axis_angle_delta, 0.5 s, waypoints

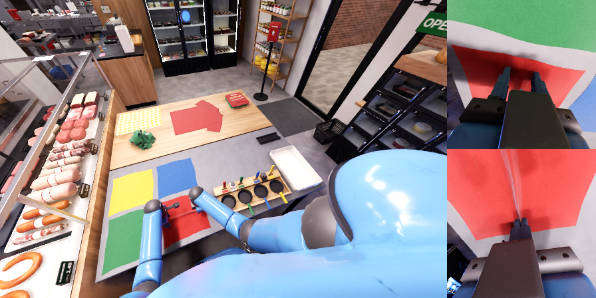R 429 -13 13, 0 0 -100, 100 -3 0, 2. L 433 187 19, 0 0 -100, 100 -3 0, 45. Base. Camera 101 -28 938, 60 -23 -77, -36 -93 0

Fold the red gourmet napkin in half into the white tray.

right position: 0.0 -0.1 -0.3; rotation: -0.31 0.93 0.17 0.1; gripper: 0.0
left position: 0.1 -0.1 -0.6; gripper: 5.6
base: 0.0 0.0 0.0
